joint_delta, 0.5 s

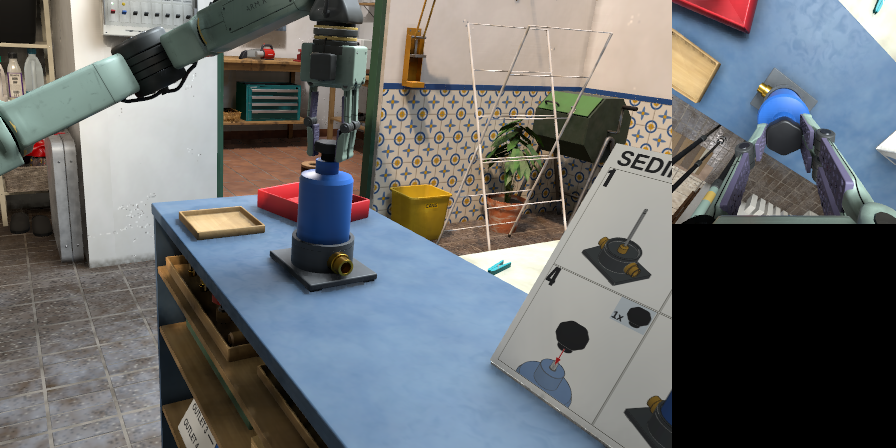R joints -8 111 71 73 -106 -113 86, 690 -291 203, 0 0 -100, 37 -93 0, 39. Torso joints 581. Base. Camera 77 -919 371, 68 66 -32, 71 -70 7

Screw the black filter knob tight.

R502502502495497499913490 T499 B500500500
